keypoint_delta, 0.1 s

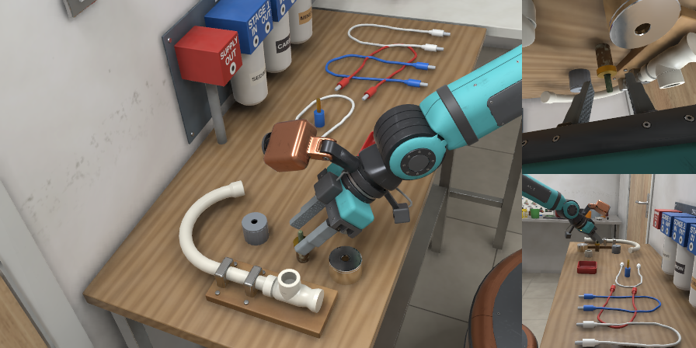R -15 695 622, -72 69 -8, 11 0 -99, 45. Camera 755, -8 67 74, 99 11 0

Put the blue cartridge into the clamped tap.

R521480507500501502499501502
